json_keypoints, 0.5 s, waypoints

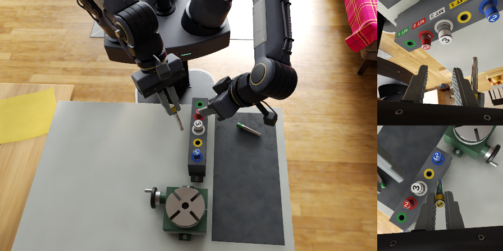R 540 -2 218, 38 21 -90, 44 -90 -3, 11. L 540 88 202, -31 -50 -81, 72 -68 15, 33. Camera 957 19 874, -48 2 -88, 12 99 -5
{"right": {"points": [495.0, -27.9, 326.2, 533.4, 11.7, 218.5, 547.3, -16.5, 217.7]}, "left": {"points": [577.0, 148.4, 298.8, 559.2, 70.0, 205.9, 520.9, 106.0, 198.0]}}

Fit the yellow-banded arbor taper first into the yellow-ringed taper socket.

{"right": {"points": [579.2, 51.4, 305.1, 576.6, 61.0, 185.1, 585.3, 43.0, 185.2]}, "left": {"points": [529.6, 210.3, 219.0, 540.6, 176.3, 101.4, 499.4, 209.8, 99.8]}}
